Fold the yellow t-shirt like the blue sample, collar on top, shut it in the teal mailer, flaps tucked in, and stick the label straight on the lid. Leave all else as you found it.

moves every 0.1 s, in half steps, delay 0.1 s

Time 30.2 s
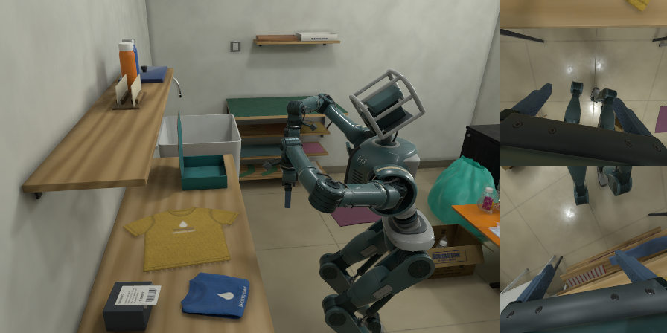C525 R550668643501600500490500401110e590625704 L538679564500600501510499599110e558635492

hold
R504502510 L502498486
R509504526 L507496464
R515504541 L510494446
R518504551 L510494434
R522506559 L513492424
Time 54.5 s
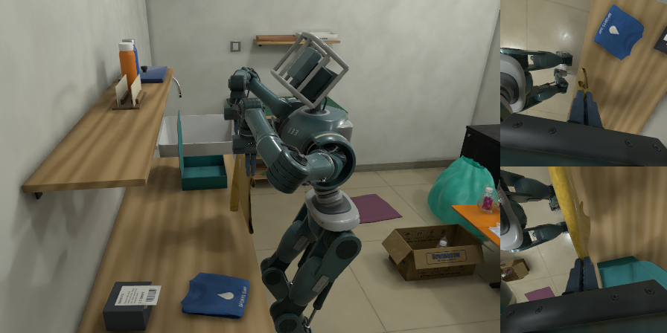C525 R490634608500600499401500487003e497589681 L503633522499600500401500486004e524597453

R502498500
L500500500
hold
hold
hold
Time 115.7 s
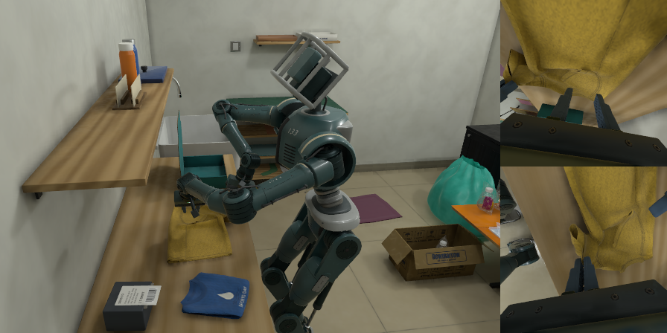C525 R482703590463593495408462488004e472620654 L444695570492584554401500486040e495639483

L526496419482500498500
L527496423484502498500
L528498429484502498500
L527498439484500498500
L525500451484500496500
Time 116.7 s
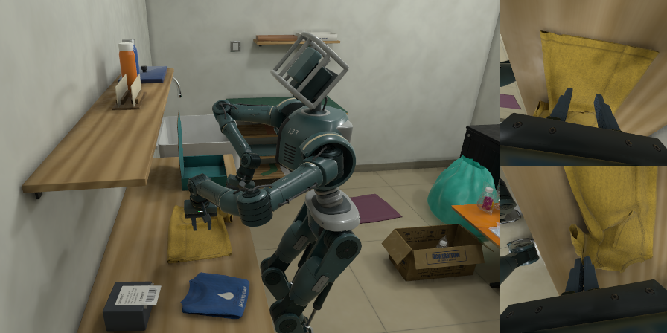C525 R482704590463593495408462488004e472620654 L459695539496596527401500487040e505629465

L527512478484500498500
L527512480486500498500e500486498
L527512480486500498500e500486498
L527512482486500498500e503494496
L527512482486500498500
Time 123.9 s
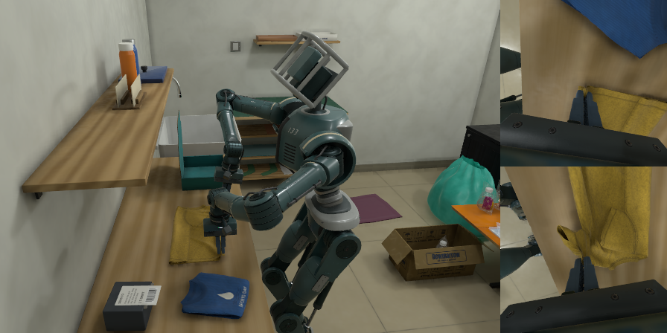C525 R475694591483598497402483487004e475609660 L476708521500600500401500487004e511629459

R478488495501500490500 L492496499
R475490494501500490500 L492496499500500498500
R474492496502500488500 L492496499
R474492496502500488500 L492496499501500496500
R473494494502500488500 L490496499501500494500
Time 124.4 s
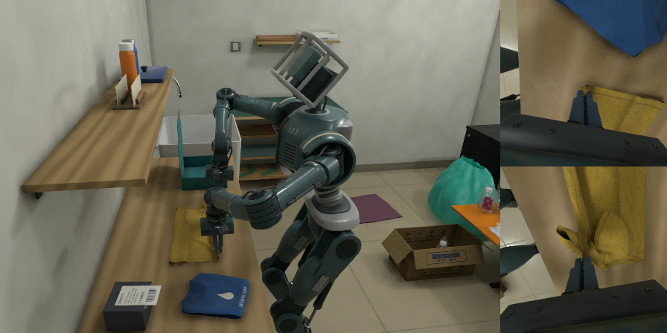C525 R469691590493600498401493487004e475608660 L474707521501600501401501487004e510628460

R473496494504500488500 L488498498501500494500
R472496496504500486500 L490498499501500494500
R471498494502500486500 L490500499501500494500
R470502496502500488500 L490500499501500494500
R470504496502500488500 L490502499501500494500
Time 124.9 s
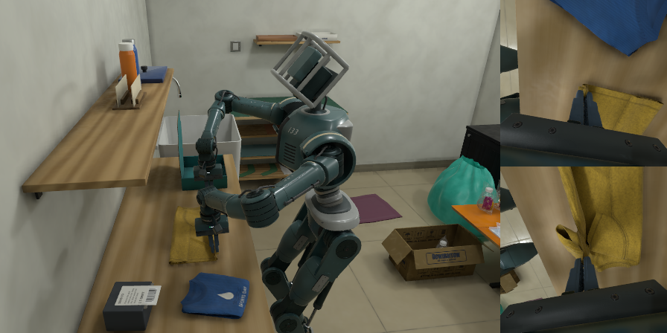C525 R461690588506600501401506487004e474609656 L471706521507600502401507487004e508628461

R471508494502500486500 L490502499501500494500
R469514494502500486500 L490502499501500492500
R468516496502500488500 L488502498501500492500
R471518494502500488500 L488502498501500492500
R473518494502500486500 L490504499499500494500
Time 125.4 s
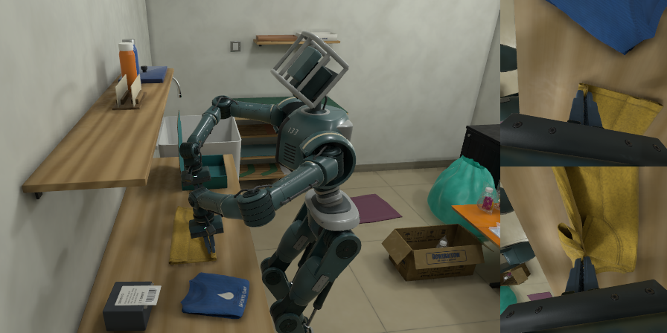C525 R452693587518598502403519487004e471614651 L468707520513599503402514487004e506629463

R475518494502500486500 L490504499499500494500
R476520497502500488500 L492504499501500494500
R480522497502500488500 L492504499501500494500
R482524498502500488500 L492506497501500494500
R482526498502500488500 L492506499501502492500
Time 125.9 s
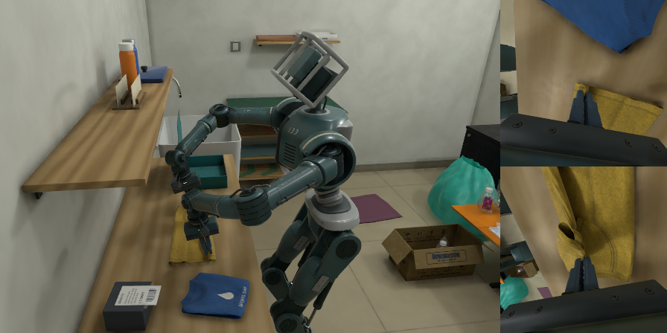C525 R446699586531595504406531487004e469621642 L465708520519598503403519487004e504630466

R482528498502500488500 L492508499501500494500
R484528496502500488500 L492508499501500494500
R484526496502500488500 L492508499501500494500
R486524498502500488500 L492508499501500494500
R488520498501500490500 L494506499
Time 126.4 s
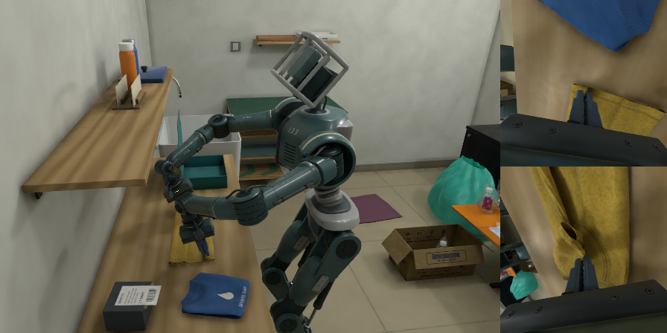C525 R442706585543590505410543488004e469629631 L463710520525597504404525487004e502632469

R490516499501500494500 L496504499500500498500
R494510499 L498502500500500498500
hold
hold
hold
hold
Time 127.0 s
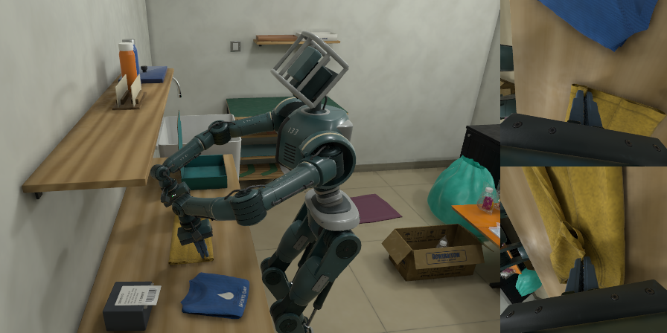C525 R440709585546589505412546488004e470634624 L462711520527596504405527487004e501633471

R500500500500500498500
hold
hold
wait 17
R502500502 L502500500500500498500
R505500505500500498500 L502500500501500494500
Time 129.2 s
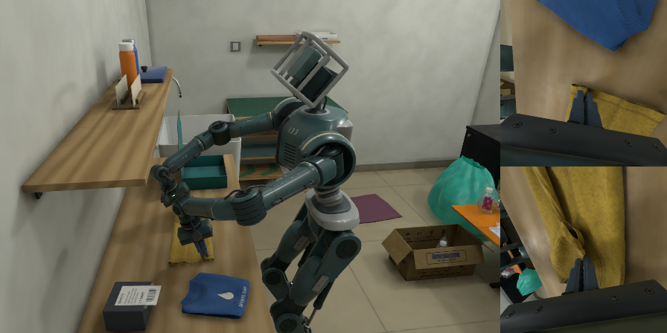C525 R440709585547588506413547488004e470634624 L462711520527596504405527487004e501633471

R507500509501500496500 L504500501501500492500
R509502509501500496500 L506500501501500492500
R509502511501500496500 L506500503501500492500
R509500511501500494500 L506500503501500490500
R509500511 L506500503501500490500
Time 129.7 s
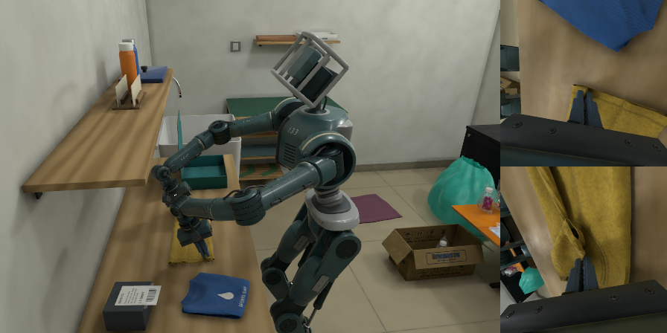C525 R442709587549587506414549489004e470634626 L463711520533594505406533488004e500634472

R509502509503498496500 L504500501501500492500
R507502509503498496500 L504500501499500494500
R505500507501500496500 L504500501499500494500
R503500505 L502500500501500496500
hold
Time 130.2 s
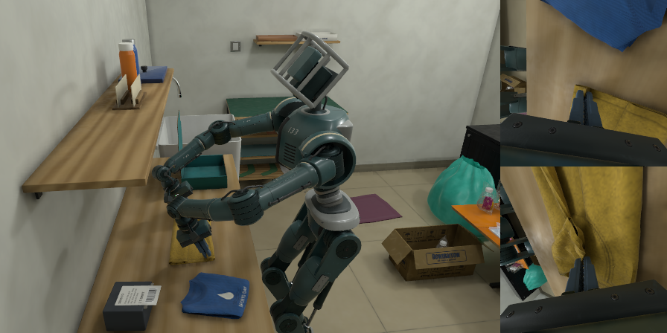C525 R444709589553585507416553488004e470635628 L465711520540592505409540488004e499635474

hold
hold
R496498501499500504531 L498500498499500504531
R494498501499500506500 L494500497499500506500
R492496499499500508500 L492498499499500508500
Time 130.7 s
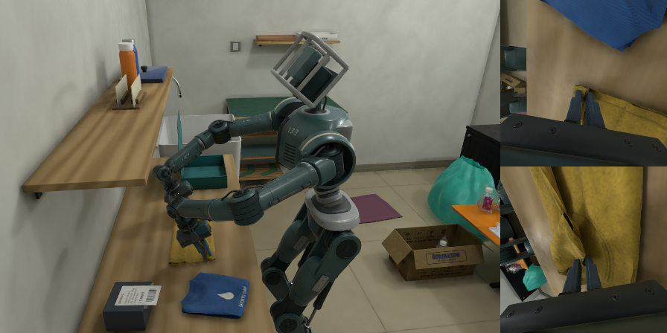C525 R444710589552585507416552488010e470635629 L464711520539592506409539488009e499635474

R490496497499500510500 L490498501499500510500
R488496496499500510500 L488498498499500510500
R488498496499500510500 L488498498499500510500
R486500496499500510500 L486500498499500510500
R484500498499500510500 L484500498499500508500
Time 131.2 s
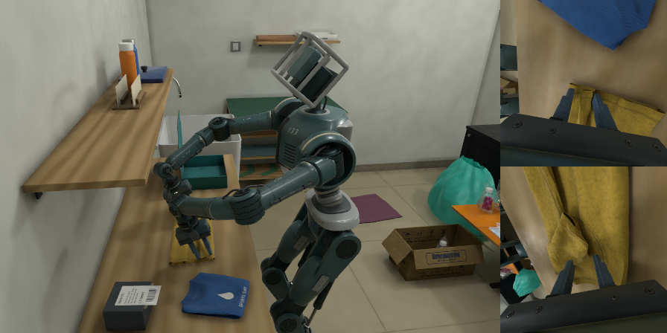C525 R441709589543590506411544488035e469632631 L461710520530595505406530487035e500633472

R482500496498500512500 L482500499499500508500
R480502495498500512500 L480500501499500508500
R478502495499500510500 L480500499499500508500
R477502495499500510500 L478500497499500508500
R477502493498500512500 L478500499499500508500e493490505
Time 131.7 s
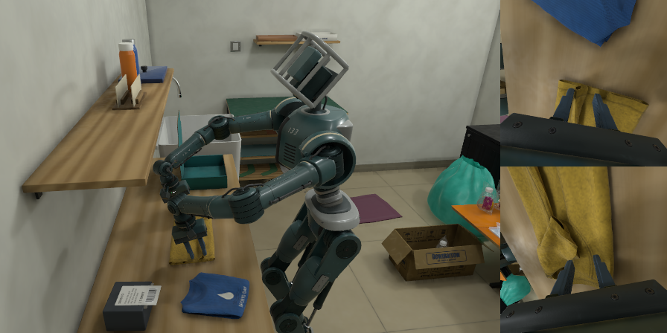C525 R435709588534594504407535487035e469631631 L456710520523597503404523487035e499633473

R477502495498500512500e499490496 L478500499499500508500
R478502495499500510500 L480500499499500508500
R480500495499500510500 L480500499499500508500
R484502498499500510500 L482500498499500506500
R486500500499500510500 L484498498499500506500
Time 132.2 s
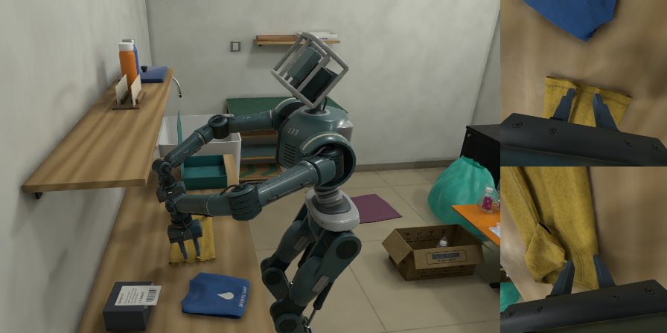C525 R430710586525597503404525487035e469630630 L450710519516599502402516487035e498631474

R488496502499500510500 L488494498499500508500
R492490503498500512500 L490490499499500508500
R491482507498500512500 L491484495499500506500
R491474509499500510500 L493478495499500506500
R492470511499500508500 L492474497499500506500
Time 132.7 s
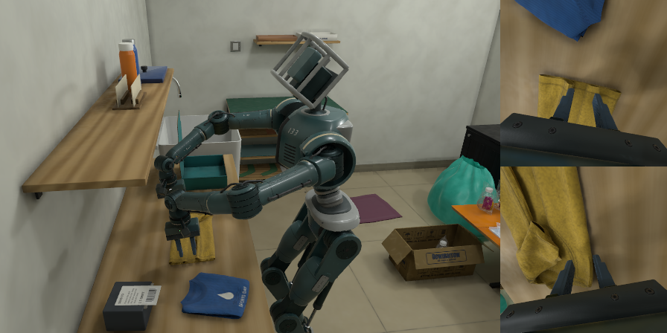C525 R427707587514599502402515487035e469626634 L447707518510600502401510487035e498630474

R496466514499500508500 L492470497499500506500
R498466514499500508500 L492468497499500504500
R499468518499500508500 L494470499499500504500
R506470527499500506500 L494470501499500504500
R515470536499500506500 L494468501499500504500
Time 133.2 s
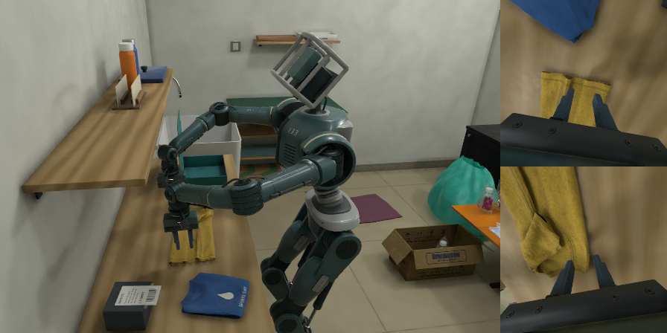C525 R426698591507600501401507486035e469619642 L445699518505600501401505487035e499625472

R526468548499500506500 L492466501499500504500
R536468560499500504500 L492464503499500504500
R541470566499500504500 L494466503499500504500
R543472567 L495466503
R538476558500500502500 L496470501500500502500
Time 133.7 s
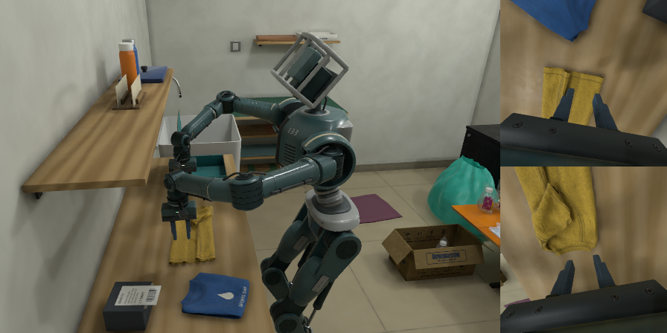C525 R433690604502600500401502486035e475611661 L444691518501600500401501487035e500621471

R530480545 L496478501500500502500
R517488525 L496488499
R505496509 L498496500
hold
hold
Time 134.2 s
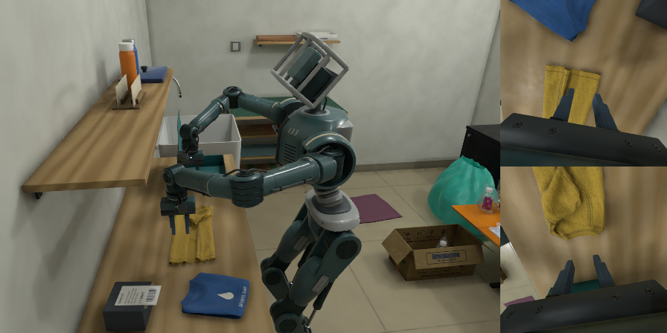C525 R440686614501600499401500486035e482609672 L443686518500600500401500487035e500619471

R499504496500508502505e499494496 L506502513498506502506
R497506494500516502500 L513504524496514501500
R495506493498520502500 L516504532496518501500
R493508491498522502500 L517504537496520501500
R493508489498524502500 L520504541494524501500
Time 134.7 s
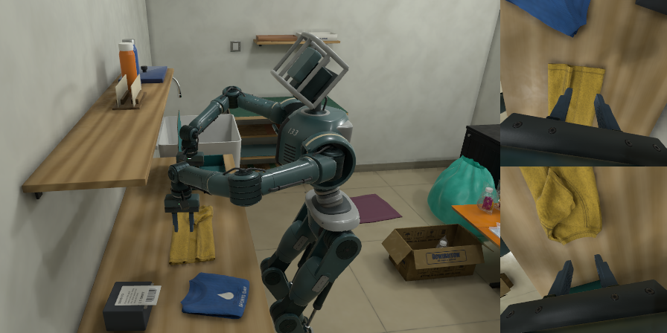C525 R439687613499600499400499498040e481608671 L445686524499600498400499497041e499619472

R493508489496528501500 L522504542494526501500
R493510491496530501500 L524504546494526501500
R493510489497530504500 L524506548494526503500
R492510487497532504500 L523506552492528503500
R492512487496532501500 L523506552492528501500
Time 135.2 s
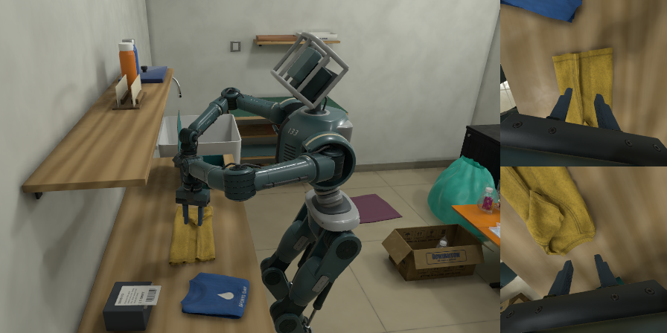C525 R437689610496600497403497526040e480610670 L452688536495600492402497522041e495618478

R492512487496534501500 L523506554492530501500
R492510487495536503500 L521506553494530503500
R492512487495536503500e494496487 L517506551494530503500
R490512486495536503500e492498485 L515506551492528501500e483494546
R490512486498536502500 L511506550492528501500e483496550
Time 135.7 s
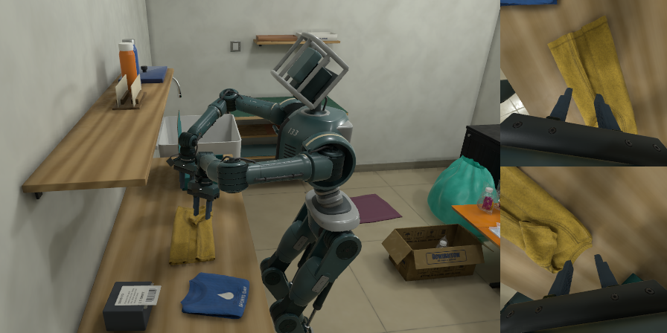C525 R435693606493600495417497556040e478611667 L457690551490599486413498549041e490618489

R491512489498536502500 L507506549494526503500e487498547
R491512489495534503500 L505510549495526503500e490498543
R492512487495534503500 L503510549495528505500e490502543
R490508486495534503500 L501506551497528508500
R491512489498534502500 L501512551497528508500
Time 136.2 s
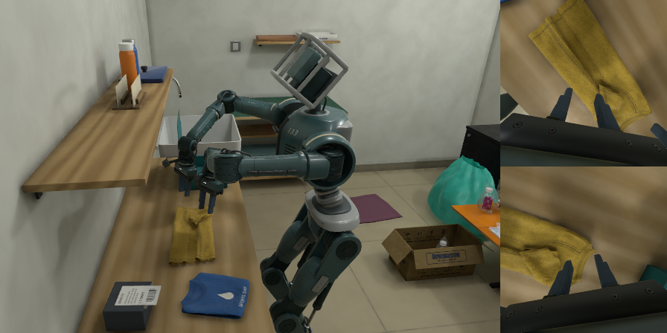C525 R432695603488599495441497580040e476611663 L459691565482597484428499570041e486617502

R493514489496534501500 L499516552495528507500
R491510489495532503500 L499512552497530508500
R493508489498528502500 L499512552497530508500
R493508489498526502500 L499512552497528508500
R493508491498526502500 L499512550495528507500
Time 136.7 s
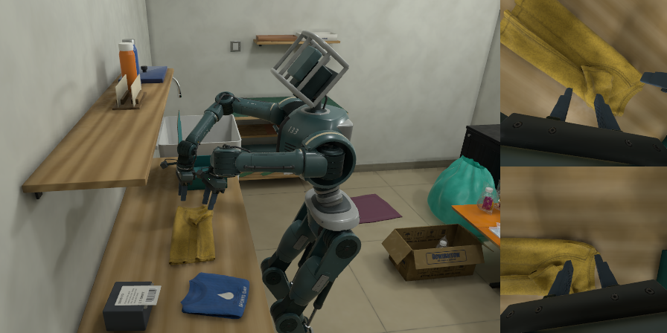C525 R430699600485599496467499594040e474612659 L459695579471595486450497587041e485619515

R495508493498524502500 L499512550495528507500
R495506493498520502500 L497514548497526508500
R495506493498516502500 L498512544497524508500
R497504495498510502500 L498512542497524506500
L499510538497522506500
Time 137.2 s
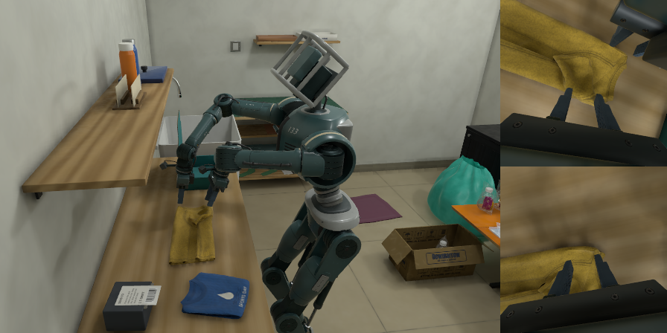C525 R429701598483599497486500599040e473614657 L458699592462592491473499596041e485621526

L499508534497518504500
L500506528499516504500
L500504516
hold
L500500500500500500500
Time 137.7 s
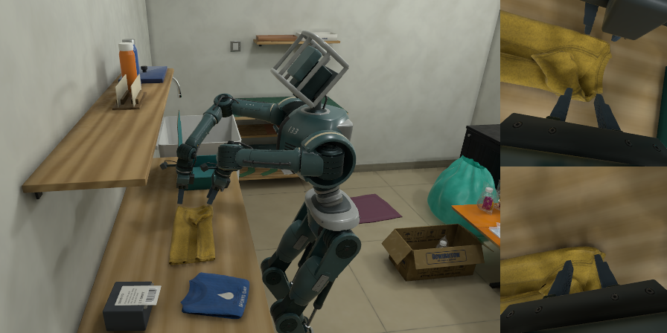C525 R429701598483598497487501599040e473614657 L458701599458591495487499599041e486622532

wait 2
R500506500 L498506500
R500514502 L498512502
R500520502 L498518502
R500522500 L498520502
R500524500 L496520501
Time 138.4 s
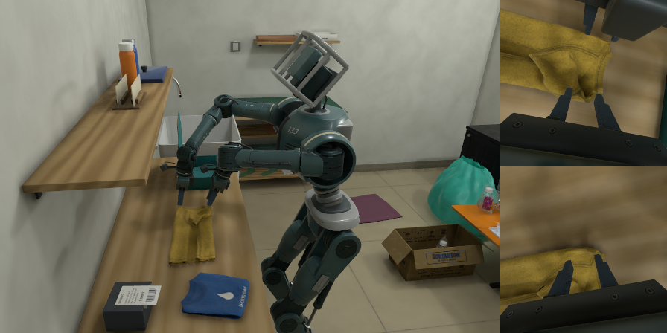C525 R428703598483598497487501599040e473615656 L458703599458591495487499599041e486624533

R500526500 L496522501e502526498
R500526500 L496524501e503534496
R500528500 L496524499e504532501
R500526500 L496522499
R500522502 L498520502
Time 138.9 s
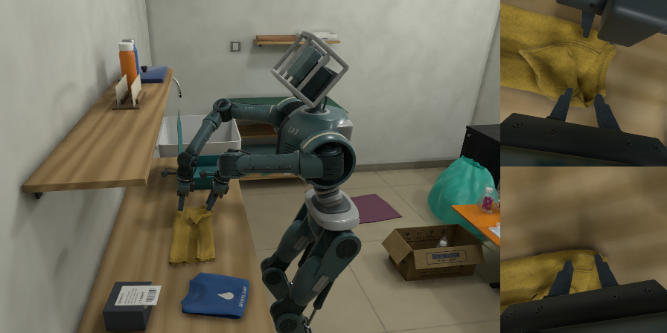C525 R429710598483598497487501599040e472619655 L457709600458591495487499599041e487631533

R500520502 L498518502
R498516500 L498514502
L498508500500500500497
L500504500500500500509
hold
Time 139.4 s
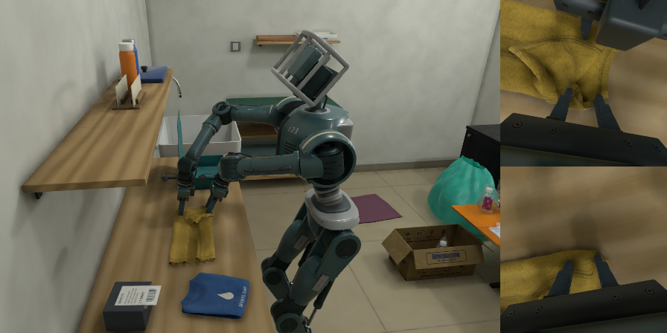C525 R428715598483598497487501599040e472622653 L456713600458591495486500599041e488633534

hold
hold
hold
R500502500500500500494 L500504500500500500494
hold
hold
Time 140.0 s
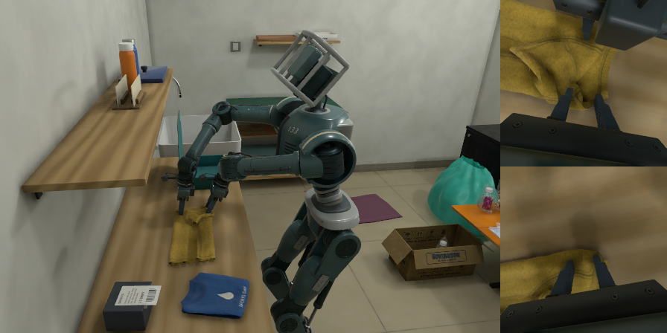C525 R428715598482598497487501599034e472622654 L456713600458590494486500599035e488633535

L500504502502502500497
hold
hold
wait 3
L500504500500500498503
hold
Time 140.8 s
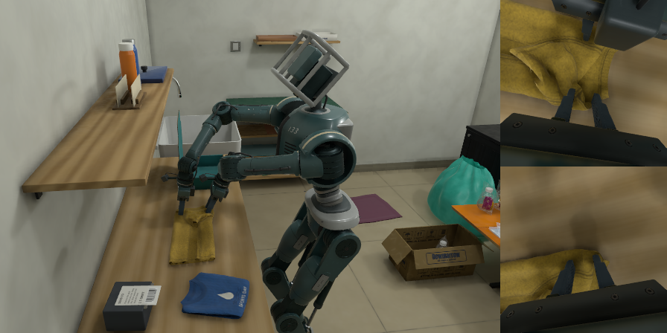C525 R428715598482598497487501599034e472622654 L456713600457590494487500599032e488633535

hold
L500504500502500500497
hold
hold
hold
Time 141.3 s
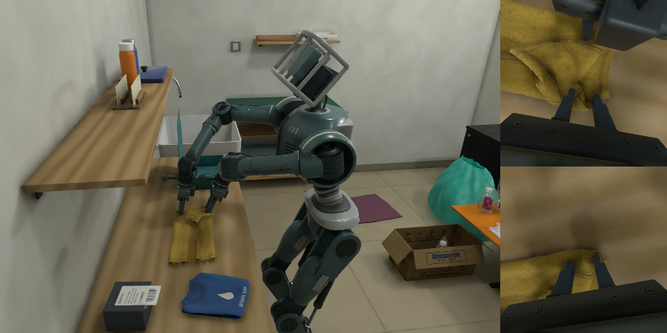C525 R428715598482598497487501599034e472622654 L456713600458590494487500599032e488633535

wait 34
R500500500500500500493 L502504500500500500495
hold
hold
L500504502502500498500
hold
hold
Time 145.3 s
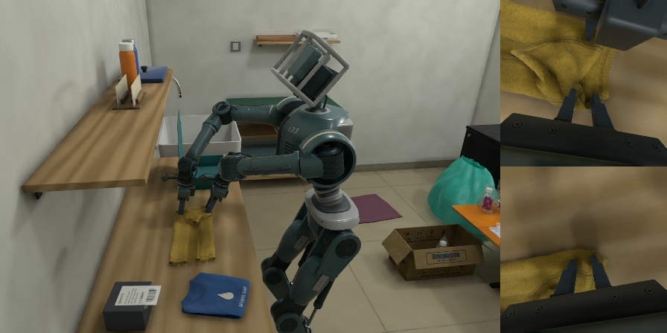C525 R429715598482598497487501599027e472622654 L456713600458590494487500599027e488633535

hold
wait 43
R498502502500500500493 L502504502502500500493
hold
hold
R500500500
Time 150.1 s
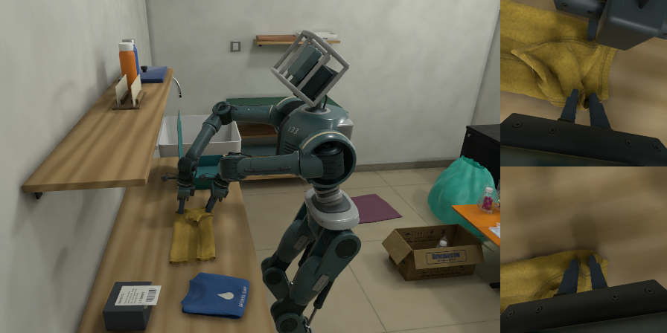C525 R428715598482598497487501599020e472622654 L456713600457590495487500599021e488633534

R500500500500500498494 L500504500500500500493
hold
R500502500500500500497 L500502502500500498497
hold
R500502500500500500494 L502504500500500500494
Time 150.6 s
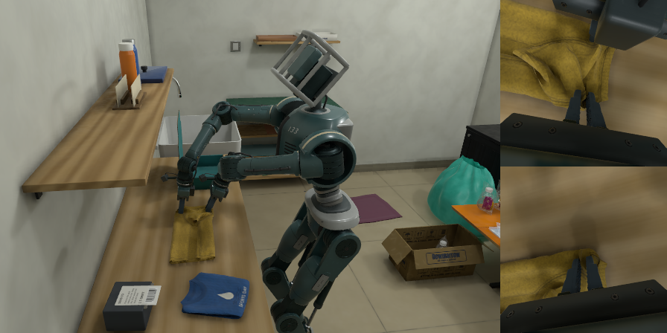C525 R428715598483598497487501599011e472622653 L456713600458590494487500599011e488633535

R500502500500500500494 L502502500500500500494
L502502500
hold
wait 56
R499494506 L501496506
R496488512 L501490510
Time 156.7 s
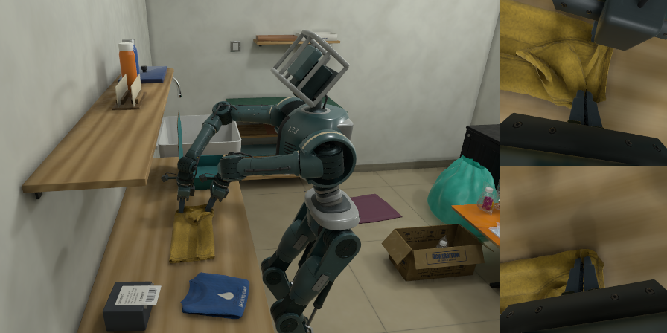C525 R429715598483598497487501599004e472622654 L456713600458590494487500599003e488633535

R496484516 L500484514
R498480516 L498480516
R498478516 L498478516
R496476514 L498476516
R496476512 L500476514
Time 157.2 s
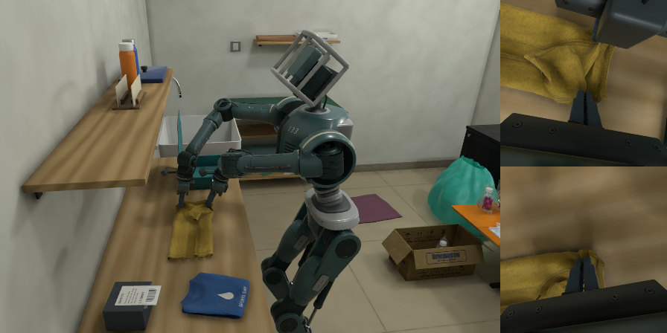C525 R428710602483598497487501599004e473619657 L456708604458591494487500599003e488631537

R499476508 L501476510
R499476506 L499474506
R499474504 L500474502
R500472502 L500472502
R500470502 L498470502
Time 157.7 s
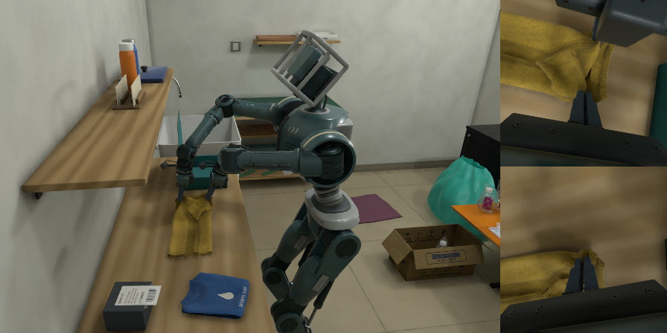C525 R427703604483598497487501599004e475616661 L456701606458591494487500599003e488627538

R500468502 L500468500e495490491
R500468502e505488507 L500468500
R500470502 L500470502
R498470500 L500472502
R500480500 L500480500
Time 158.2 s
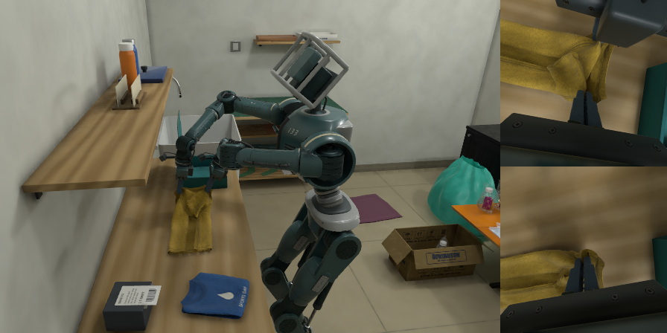C525 R427694605483598497487501599004e476612663 L456692606458591494487500599003e487623537

R500482502 L498482500
R500488502 L500488500
R500496500
hold
hold
hold
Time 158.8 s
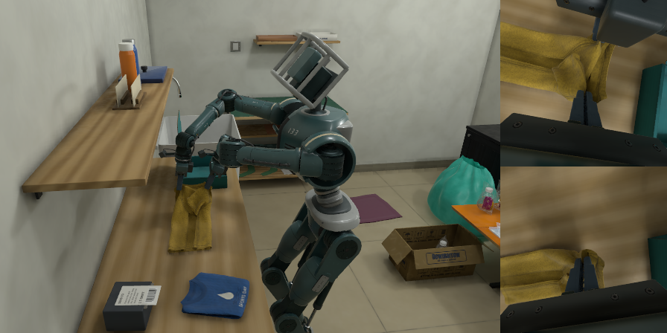C525 R427691605483598497487501599004e477610663 L456689606458591494487500599003e487621537

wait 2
R500492498502500500500 L500492500502500500500
R500480498 L500482498
R501472496504500501500 L501472496504500501500
R501470496 L501468494
R501468494504500501500 L501468494504500501500
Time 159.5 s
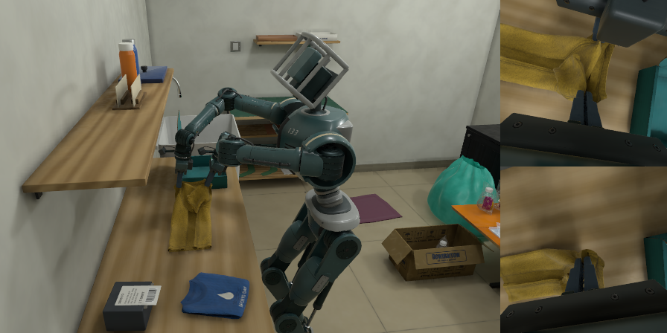C525 R427687604483598499487499599004e477608663 L456685606458591496487498599003e487619535

R501470494504500501500 L501472494
R501476492504500501500 L499478492504500501500
R501484490504500501500 L501484492504500501500
R502492488506500501500 L501492490504500501500
R502498486506500501500 L502498486506500501500
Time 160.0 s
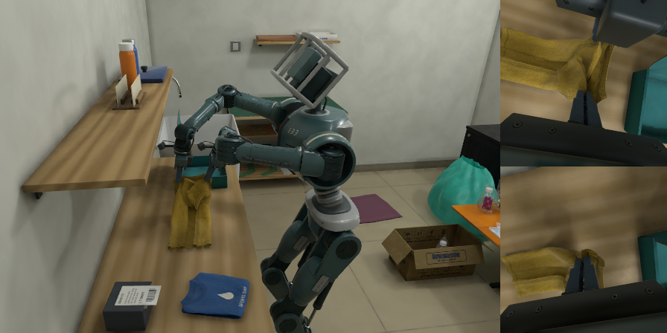C525 R427680602482598503487495599004e476605661 L456678604457590499487494599003e486615531

R503500480506500501500 L503500480506500501500
R503498476506500501500 L502498474506500501500
R504498472508500501500 L504498472508500501500
R504498470508500501500 L504500470508500501500
R504500468508500501500 L504500468508500501500
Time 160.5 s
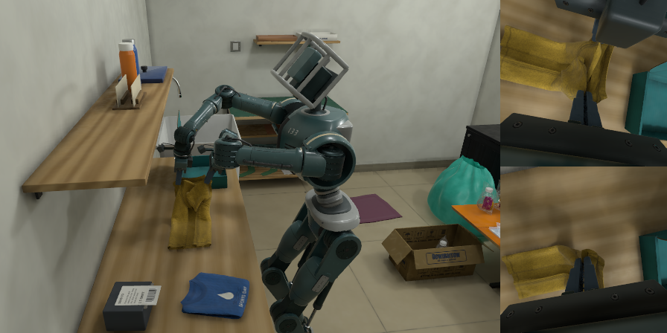C525 R428680596481598509487488598004e474604654 L457678597456590506487488598003e485615522

R505500466508500501500 L505500466508500501500
R504500468508500501500 L504500468508500499500
R504500468508500501500e494492457 L504500470508500499500
R504502470508500501500 L504504470508500501500
R504506470506500501500 L504508470506500501500
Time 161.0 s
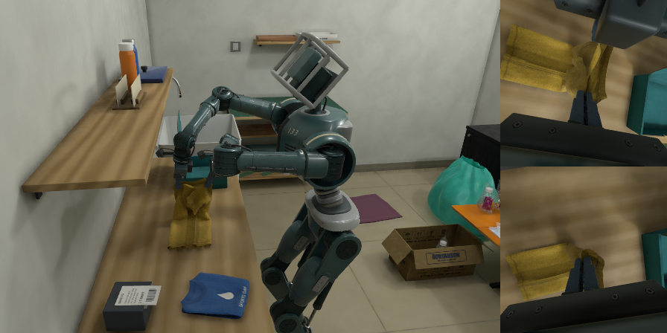C525 R429680587480597516487481597004e472602642 L458678589456589513487480597003e485615509

R504512470506500501500 L504512470506500501500
R504516468508500501500 L504516468508500501500
R505520466508500501500 L505520466508500501500
R505524466508500501500 L504524468508500501500
R504526470508500501500 L504526470508500501500
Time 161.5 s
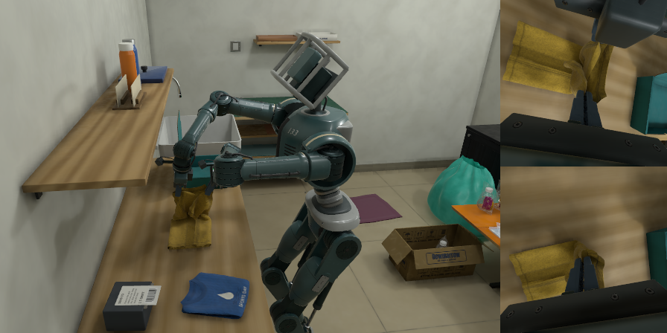C525 R431684578480595523487474596004e470604631 L459682580455587519488473596003e487618497

R504526470508500501500 L504526470506500501500
R504524470506500503500 L504524470506500501500
R504522472506500503500 L504524474506500501500
R505520478 L505520478506500501500
R502516482504500501500 L502516482504500501500
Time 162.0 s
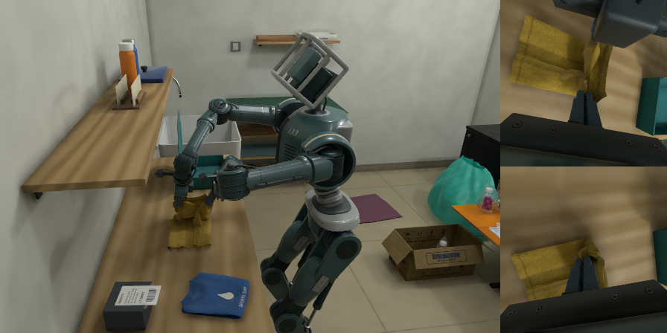C525 R432691570478593529488468594004e470610619 L460689572454585524488467594003e490623487

R501508490 L501510490
L501502496
R500500500
hold
hold
hold
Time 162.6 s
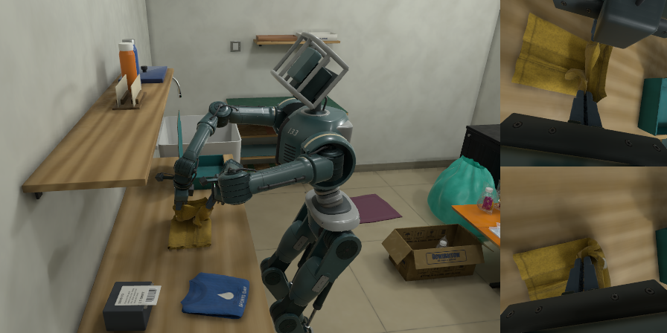C525 R432692569478593531488466593004e470612615 L461690570454585525488466593003e492625484

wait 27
R499504494 L499504492
R500508486 L500508486
R501510478500498502500 L501512480502498502500
R499510476499498504500 L499512476
R500512474 L500512474499500504500
